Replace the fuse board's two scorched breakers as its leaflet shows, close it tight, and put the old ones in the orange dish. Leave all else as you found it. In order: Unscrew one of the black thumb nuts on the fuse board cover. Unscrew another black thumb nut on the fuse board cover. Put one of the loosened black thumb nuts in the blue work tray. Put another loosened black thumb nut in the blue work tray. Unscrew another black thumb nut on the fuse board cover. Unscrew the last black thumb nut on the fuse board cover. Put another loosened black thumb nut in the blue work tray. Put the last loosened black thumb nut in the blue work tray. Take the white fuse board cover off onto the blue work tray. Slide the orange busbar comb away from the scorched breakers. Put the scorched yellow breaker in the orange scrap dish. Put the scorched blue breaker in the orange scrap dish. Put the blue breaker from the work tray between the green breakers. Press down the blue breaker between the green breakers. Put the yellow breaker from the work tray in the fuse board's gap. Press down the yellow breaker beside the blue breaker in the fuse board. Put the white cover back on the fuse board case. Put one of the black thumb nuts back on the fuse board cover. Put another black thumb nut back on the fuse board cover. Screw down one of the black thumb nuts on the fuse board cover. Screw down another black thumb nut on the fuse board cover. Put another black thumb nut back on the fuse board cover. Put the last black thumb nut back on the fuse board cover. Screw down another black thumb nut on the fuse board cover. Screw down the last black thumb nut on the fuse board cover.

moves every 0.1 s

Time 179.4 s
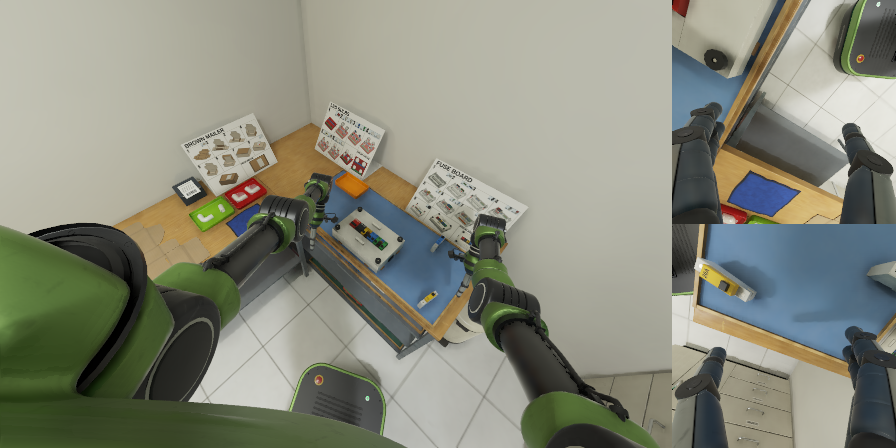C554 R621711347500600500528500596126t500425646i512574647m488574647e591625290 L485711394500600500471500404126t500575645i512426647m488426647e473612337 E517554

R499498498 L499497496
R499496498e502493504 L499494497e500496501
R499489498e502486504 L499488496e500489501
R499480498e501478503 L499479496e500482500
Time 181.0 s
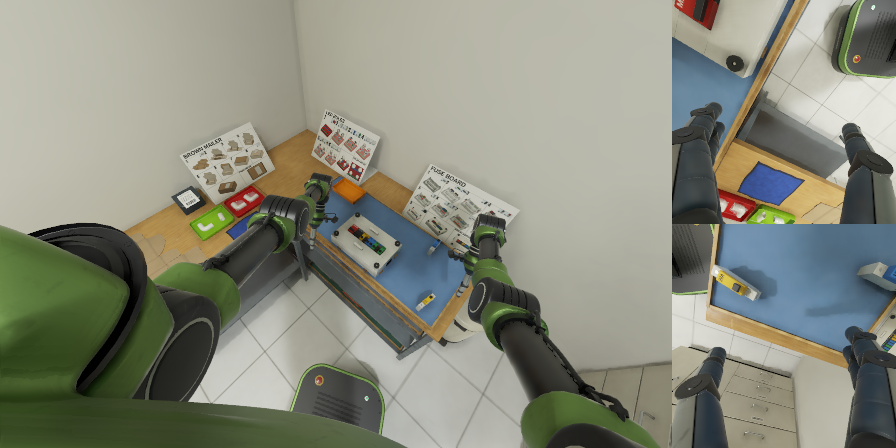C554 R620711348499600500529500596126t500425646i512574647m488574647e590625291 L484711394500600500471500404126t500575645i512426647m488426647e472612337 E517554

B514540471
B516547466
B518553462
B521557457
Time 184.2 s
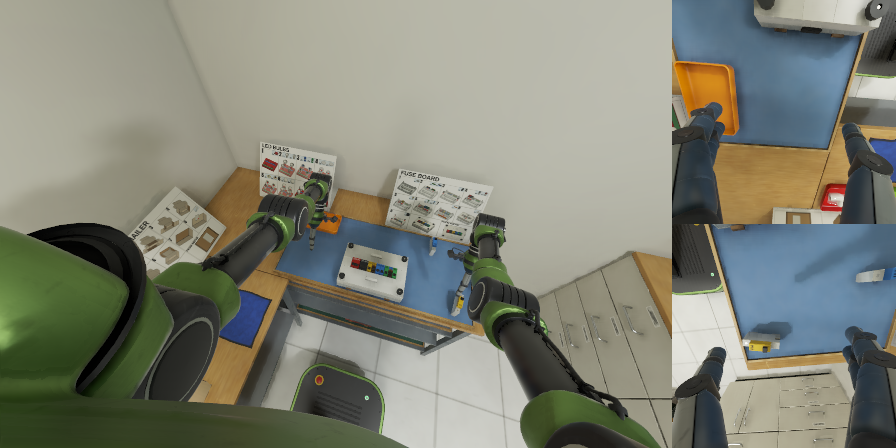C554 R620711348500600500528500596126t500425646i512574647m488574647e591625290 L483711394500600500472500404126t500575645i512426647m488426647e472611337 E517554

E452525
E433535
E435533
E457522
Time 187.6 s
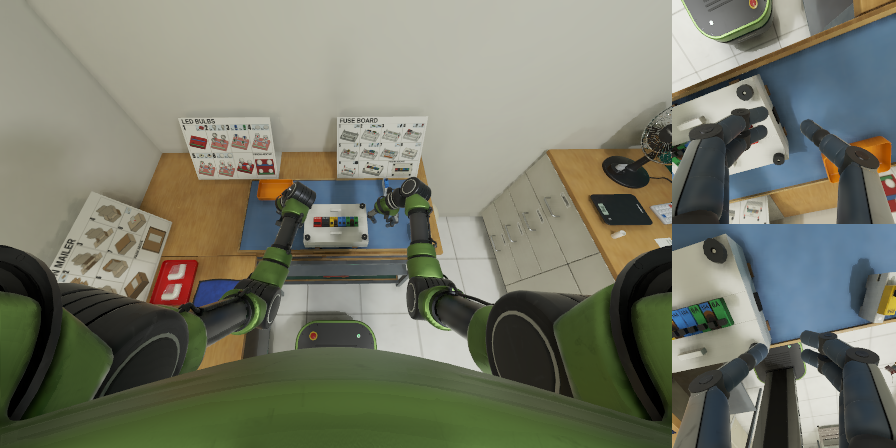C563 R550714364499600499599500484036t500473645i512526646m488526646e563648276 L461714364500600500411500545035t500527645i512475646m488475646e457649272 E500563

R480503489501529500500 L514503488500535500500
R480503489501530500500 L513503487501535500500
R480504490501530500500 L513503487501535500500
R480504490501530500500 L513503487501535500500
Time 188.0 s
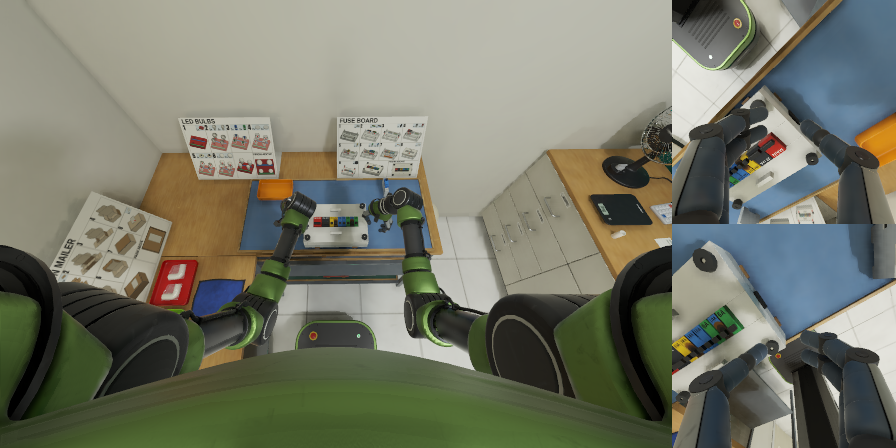C563 R544715361499600500588500453036t500473645i512526646m488526646e561651267 L465715361500600500434500575035t500527645i512475646m488475646e455651264 E500563

R480506490501529500500 L513504488500535500500
R481509490500529499500 L514506488500535499500
R481512491500528499500 L514510488500535499500
R482515491500527500500 L513514488501534499500
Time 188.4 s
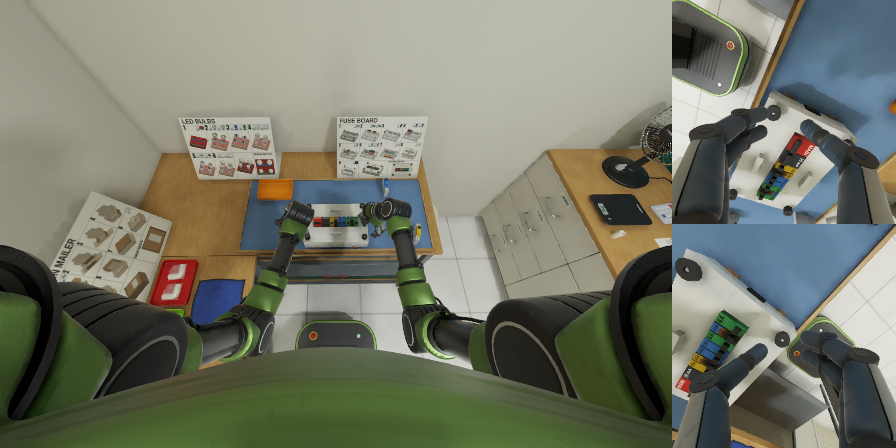C563 R538718359500600499570499428036t500473645i512526646m488526646e560652261 L470717357500600499466500594035t500527645i512475646m488475646e454652258 E500563

R485519492501522500500 L511520490501529499500
R489522493501517500500 L508525492501521499500
R493517496 L505521495500513500500
R496510498 L502513497
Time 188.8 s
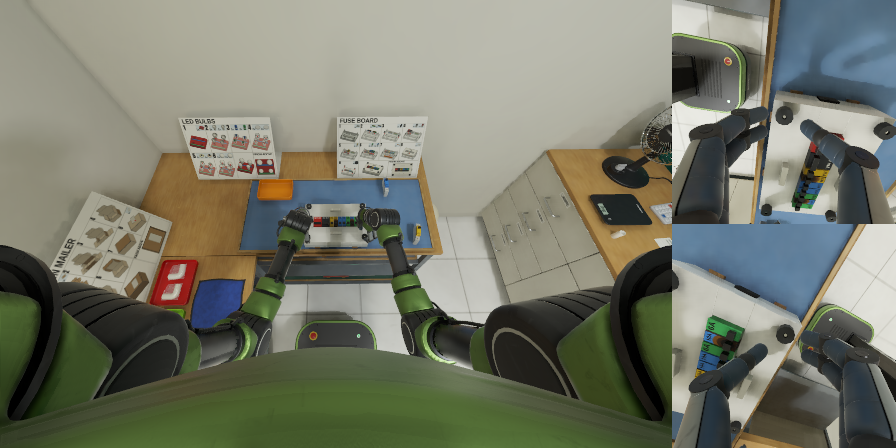C563 R534724357500600500553500415036t500473645i512526646m488526646e559652259 L473724355500600500492500600035t500527645i512475646m488475646e453652255 E500563

hold
hold
R500500499
hold
hold
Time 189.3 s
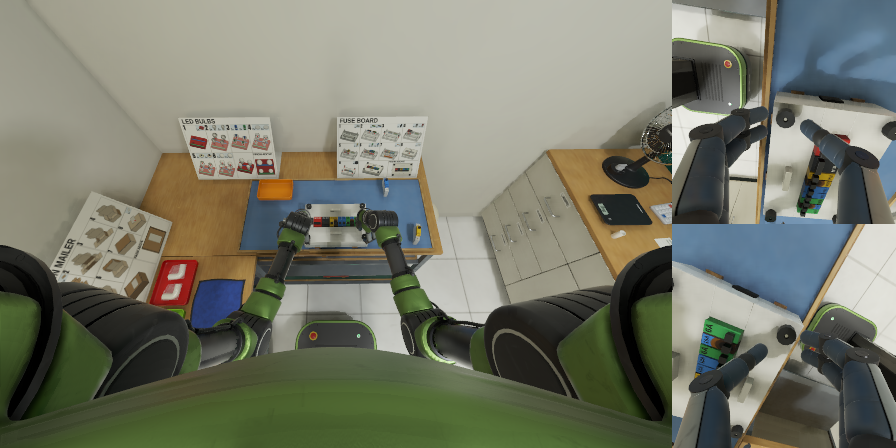C563 R533725357500600500552500415036t500473645i512526646m488526646e559652258 L473725355500600500494500600035t500527645i512475646m488475646e453652255 E500563

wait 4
R500499498
hold
hold
R500499499
L500499499
hold
hold
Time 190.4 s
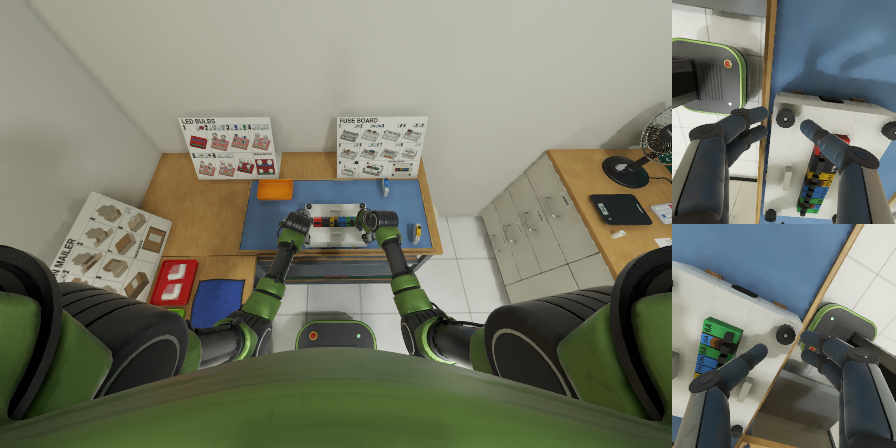C563 R534725357500600500552500415036t500473645i512526646m488526646e559652258 L473725355500600500494500600035t500527645i512475646m488475646e453652255 E500563

R503506500500501500500 L502506501
R505513501 L504512503501500499500
R505516501 L504516504
R503515501 L503515502
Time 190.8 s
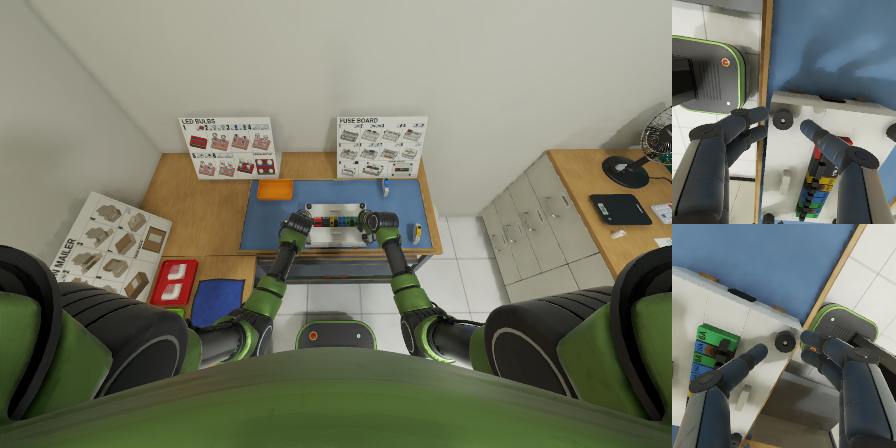C563 R535729357500600500552500414036t500473645i512526646m488526646e559652259 L474728356500600500494500600035t500527645i512475646m488475646e453652256 E500563

R501511500 L501512500
R500507500 L500508499
R500504499
L500501499
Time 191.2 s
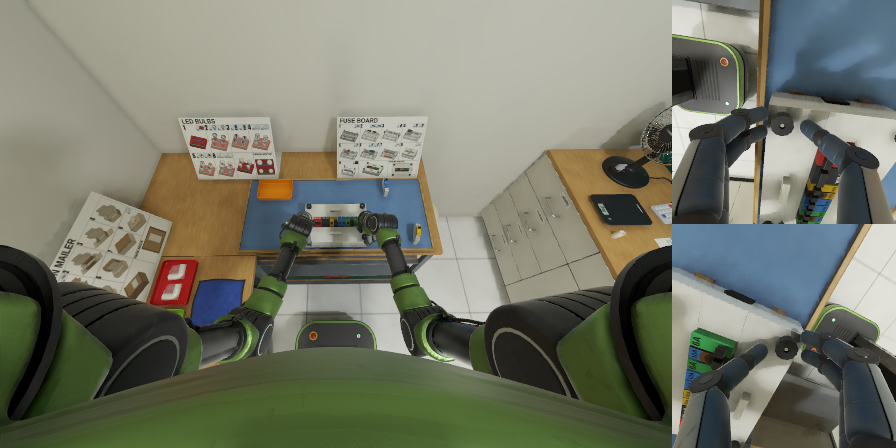C563 R535731357500600500551500414036t500473645i512526646m488526646e559652260 L474731356501600500494500600035t500527645i512475646m488475646e453652257 E500563

hold
Rt500504500i500496500m500496500 Lt500496500i500504500m500504500
Rt500508500i500492500m500492500 Lt500492500i500507500m500507500
Rt500511497i500492498m500492498 Lt500489497i500508498m500508498
Rt500502500i500498500m500498500 Lt500498500i500502500m500502500
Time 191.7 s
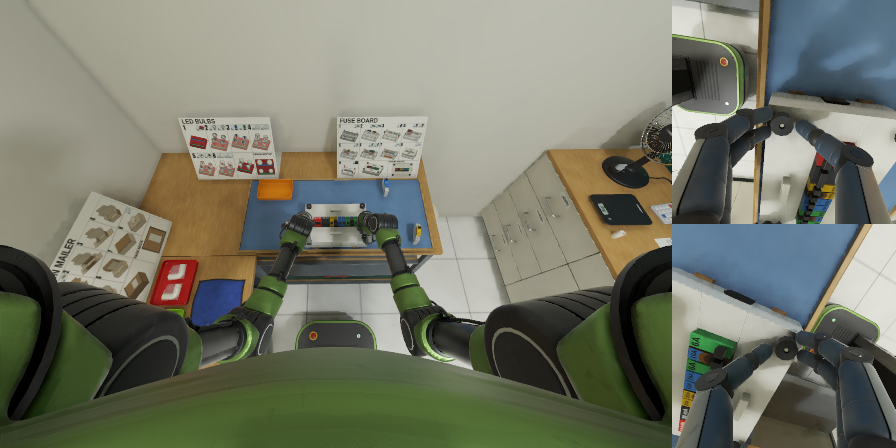C563 R535731357500600500551500414022t500480645i512520646m488520646e559652260 L474731356501600500494500600022t500520645i512480646m488480646e453652257 E500563

Rt500503501i500496501m500496501 Lt500497501i500504501m500504501
Rt500497501m500502501 Lt500503501
R500499499500497500500t500501500i500498500m500499500 L500499499500497500500i500504500m500504500
R500499498500482500500t500517493i500487495m500487495 L500499499499482500500t500484493i500512495m500512495
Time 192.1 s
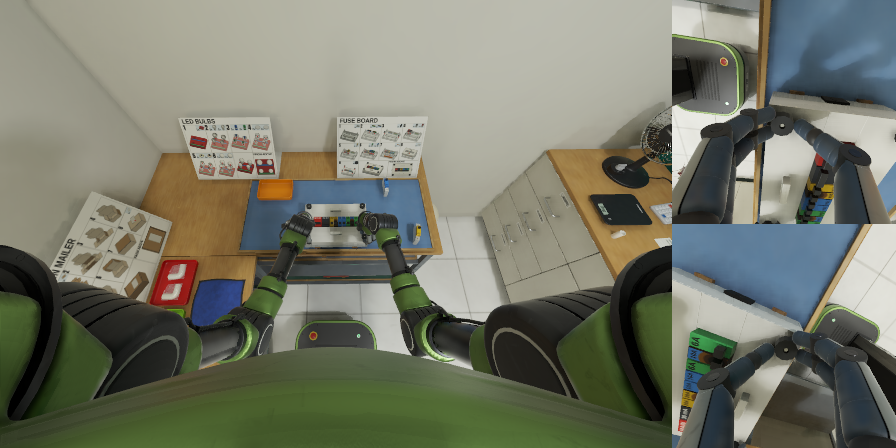C563 R535731357500600500552500415021t500480645i512518647m488519647e559652260 L474731356501600500494500600020t500520645i512483647m488483647e453652257 E500563

R500499498500465500500t500529485i500478490m500477490 L500499499500465500500t500470485i500522490m500521490
R500499498500448500500t500523488i500483492m500482492 L500499499500448500500t500468482i500524488m500524488
R500498498500436501500t500525488i500482492m500483493 L500498499500436501500t500471484i500521489m500522489
R500498498501429502500t500525487i500480491m500482492 L500497499501429501500t500473485i500521490
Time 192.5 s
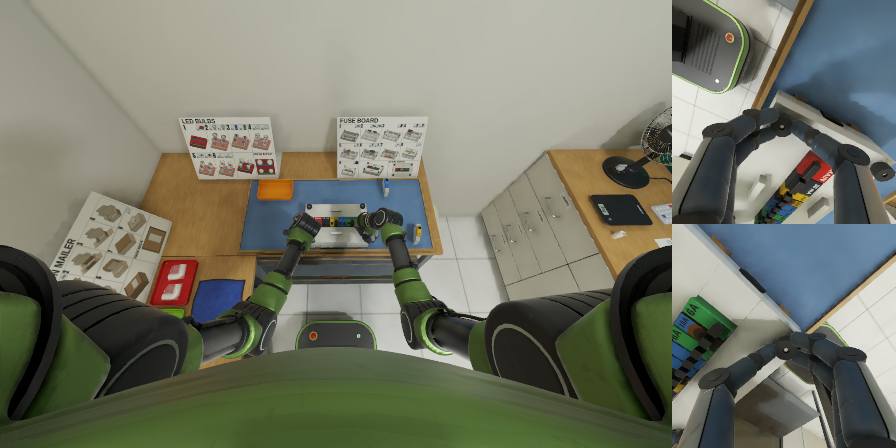C563 R535732356502600499584498445014t500484644i512515646m488515645e559651264 L474732355502600499451502587013t500516643i512486645m488485646e456651261 E500563

R500498499500425502500t500527485i500478490m500480491 L499497499501425501500t500473486i500520491m500522490
R500498499500424502500t500527486i500479491m500480492 L499497499501424502500
R501498499500423501500m500481492 L500497500500423502500
R501498499500423501500t500526487 L500498500499423502500
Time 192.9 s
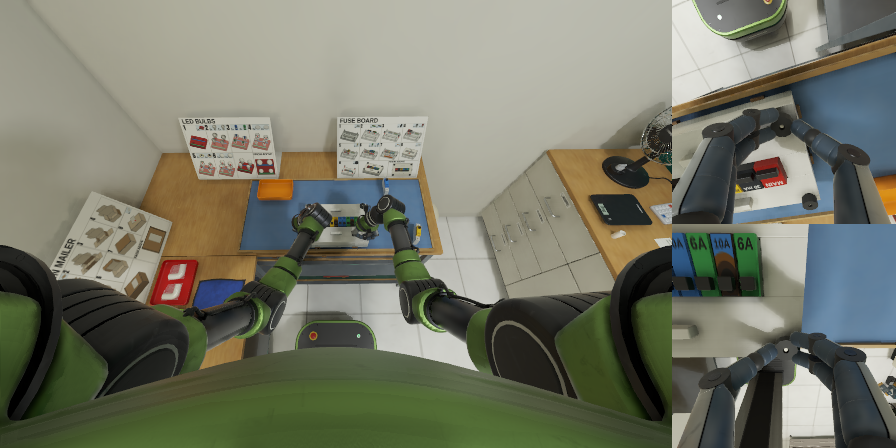C563 R535732356501600501598499522014t500484644i512515646m488515645e559648278 L474732355502600501403501526013t500516643i512486645m488485646e461648273 E500563

R501498499499423501500 L500498500499423501500t500474487
R501498500499423501500 L500497500499424501500
R501498500498424500500 L500497500499424501500
R501498500498424500500 L500497500499424500500
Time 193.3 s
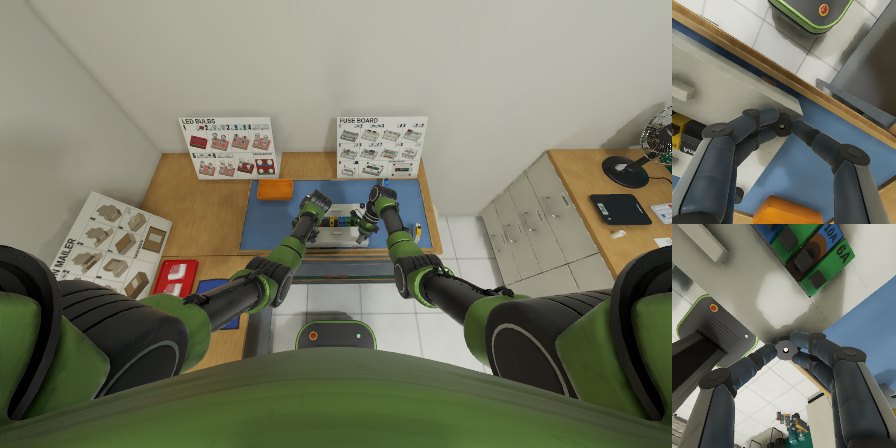C563 R535732356500600502551499586014t500484644i512515646m488515645e555642292 L474732355501600501415502448013t500516643i512486645m488485646e464643287 E500563

R501498500499424499500t500525488i500481492m500482493 L500498500499423500500
R500498500499423499500 L500498500499423500500t500474487i500519491m500521490
R500498500499423499500m500483493 L500498500498423499500
R500498500499423499500 L499498500498423499500
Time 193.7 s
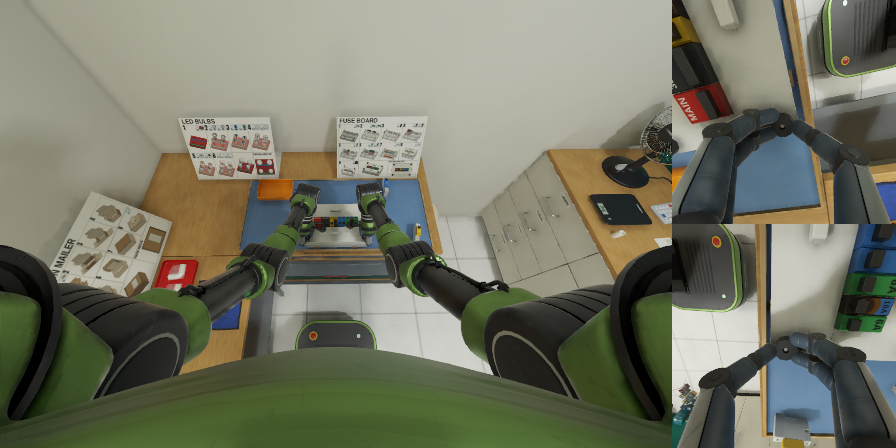C563 R535731356499600501472499596014t500484644i512515646m488515645e549639296 L474731355500600502480502402013t500516644i512486645m488485646e461639294 E500563

R500498500500423499500t500524488 L499498500499423499500
R500498500500423498500i500482492 L499498500499423499500
R500498500501423498500 L499498500500423499500
R499499500501423498500 L499498500500423498500
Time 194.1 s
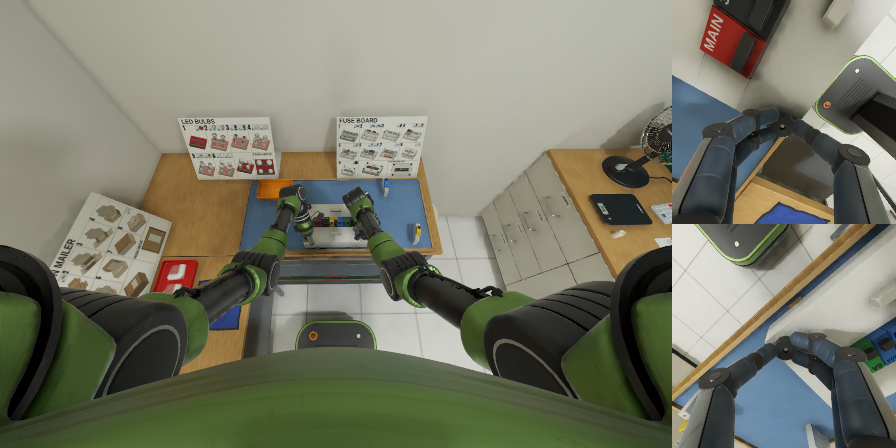C563 R535731356498600500411498546014t500484644i512515646m488515645e547642288 L474731355499600501557501418013t500516644i512486645m488485645e455643289 E500563

R499499500501423498500 L499498500500423498500
R499498500501423498500 L499498500500423498500
R499498500501422498500 L499498500500423498500
R499499500501422499500 L499498499501423498500
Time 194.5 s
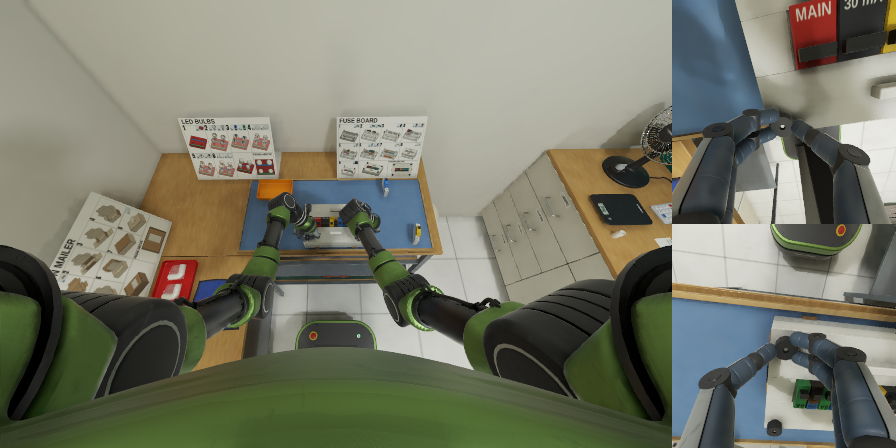C563 R535731357498600499406498467014t500484644i512515646m488515645e550648275 L474731355499600500599501485013t500516644i512486645m488485645e452648276 E500563

R499499499502423499500 L499498499501423499500
R499499499502425499500t500512495i500491497m500491497 L499499499501425499500t500486495i500509497m500511496
R499499499503429500500t500501500i500500501m500500501 L499499499502429499500t500499500i500501500m500500501
R499499500503437500500t500499500i500502500m500502500 L499499500502436499500t500501500i500499500m500499500
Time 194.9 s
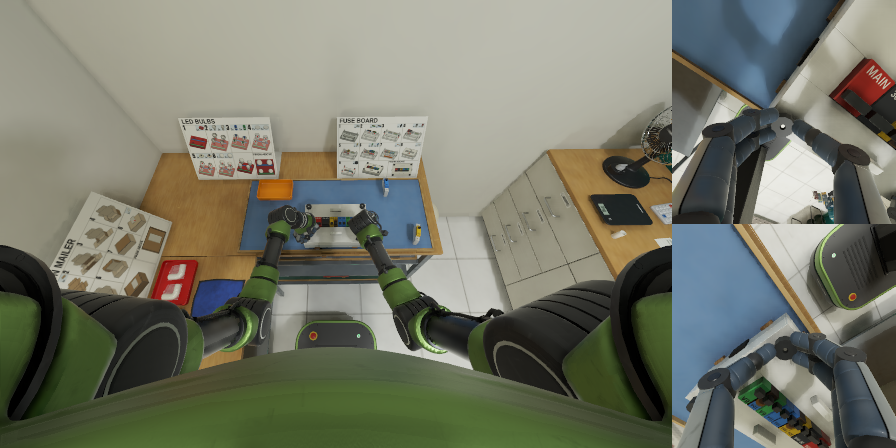C563 R535731357499600498458498409016t500482644i512515646m488515646e555651263 L474731355499600498579502561015t500518644i512486646m488485646e452651262 E500563

R499500500503455500500t500498500i500503500m500503500 L500500500503455499500t500502500i500497500m500497500
R500500501t500498499i500504499m500504499 Lt500502499i500496499m500496499
Rt500496500i500506500m500505500 L501500500t500502500i500496500m500496500
Rt500495501m500505501 Lt500502499
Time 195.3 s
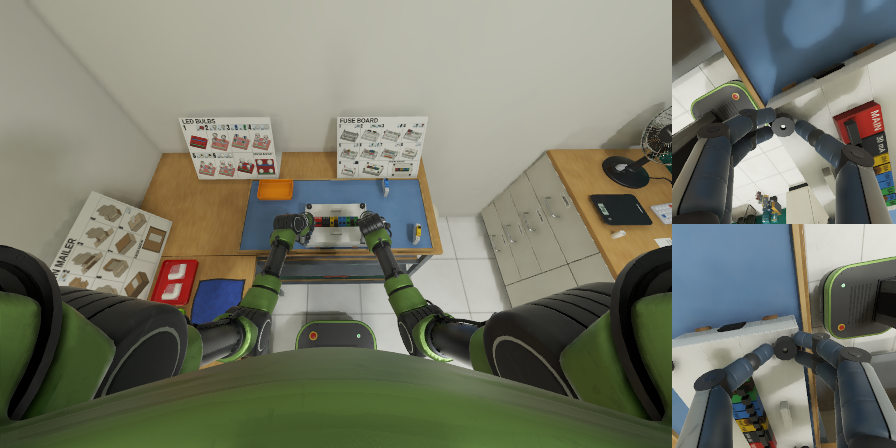C563 R535731357500600500495500400023t500479644i512520646m488519645e558652260 L474731356500600500551500586022t500521644i512482645m488481646e452652258 E500563

Ri500504501m500504501 Lt500501500i500496500m500497500
Rm500503501 Lt500502501i500496501m500497501
R500499499 Lt500502501i500496501
R500499499500504500500 L500499499500504500500t500502501m500498500
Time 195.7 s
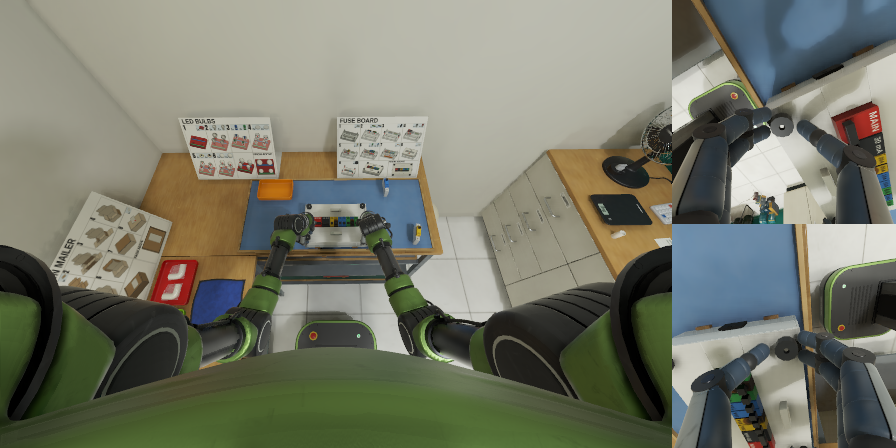C563 R535731357500600500496500400031t500475645i512523647m488523647e558652259 L474731356500600500550500587028t500523645i512478646m488478646e452652258 E500563

R500499498500521500500m500501500 L500499498499520500500t500502501m500498500
R500498498500539500500 L500498498499539500500
R500498498500556500500 L500498499500556500500
R501498500500566499500 L500498499500566499500
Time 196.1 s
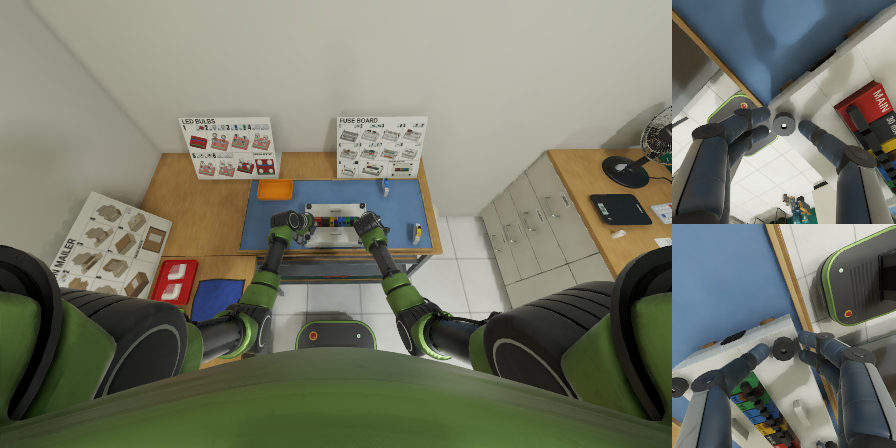C563 R535732356499600499465499406031t500475645i512523647m488524647e556652262 L474731355499600499574501567031t500525646i512477646m488476646e452652261 E500563

R501498501501572499500 L501498500500572498500i500499500
R501499501501575499500 L501498500500575498500
R501498500500576499500 L501498500500576498500
R501498499500576499500 L501498499500576498500
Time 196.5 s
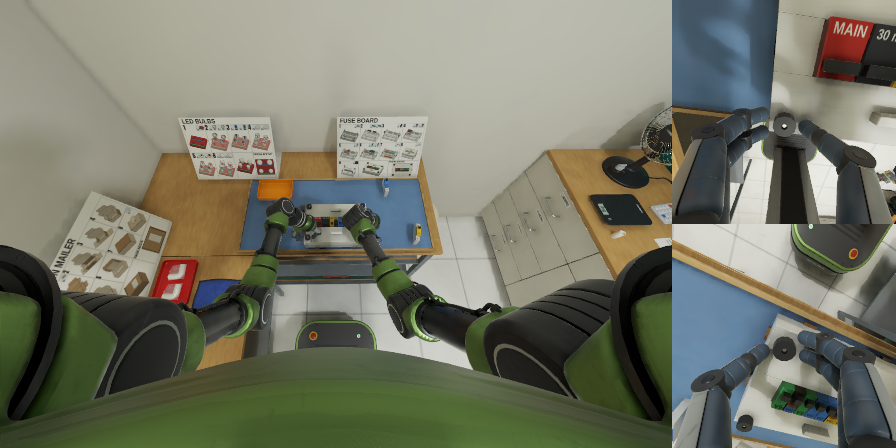C563 R535732357498600500410499457031t500475645i512523647m488524647e551649272 L474731355499600501600501496031t500525646i512476646m488476646e452649273 E500563

R501498499499576499500 L500498498499576499500
R501498498499576499500 L500498498499576499500
R501498498498576499500 L500498498498576500500
R501498497498576500500 L500498498498576500500
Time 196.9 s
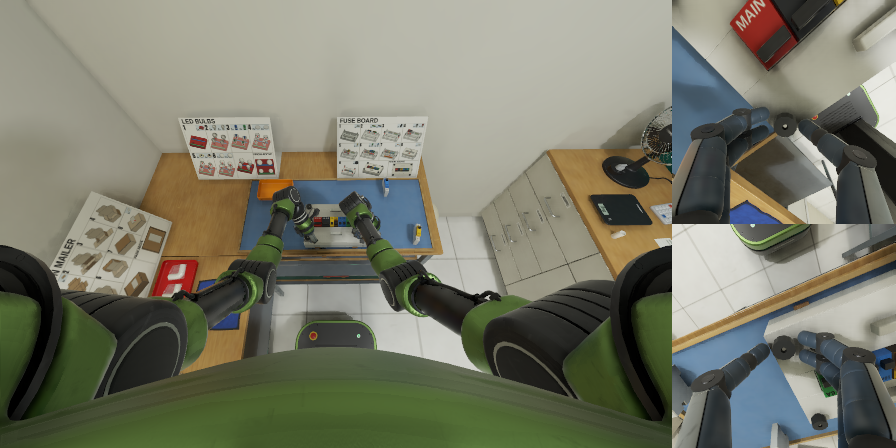C563 R536732356499600502407499536031t500475645i512523647m488524647e547643286 L474731355500600502565501424032t500525646i512476646m488476646e455643287 E500563

R500498497498576500500 L500498498498576501500
R500498497498577501500 L500498497499577501500
R500498498498577501500 L500498497499577501500
R500498498498576501500 L500498498500576501500
